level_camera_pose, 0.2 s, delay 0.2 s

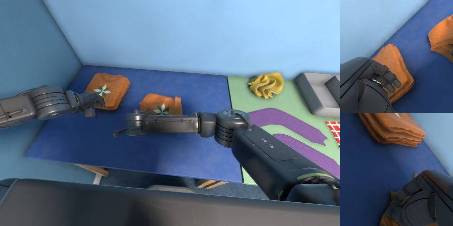R -145 578 305, 0 100 0, -27 0 96, 0, tips 15 40 102, 15 51 105, 2 41 104, -11 42 102, -23 43 92. L -276 459 304, 0 100 -1, -10 -1 -100, 40, tips 12 -13 104, 18 -66 105, 4 -65 105, -11 -66 102, -23 -68 92. Base. Head 4 57. Camera 1376, 0 84 54, 100 0 0
R464644326500600500473500596000t500500500i500500500m500500500r500500500l500500500 L431615326500600499490499400040t500500500i500500500m500500500r500500500l500500500 B500500500 E500500

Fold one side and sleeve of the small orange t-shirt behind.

R466635327500600500474500597000t504530480i502479491m502492496r500499500l500499500
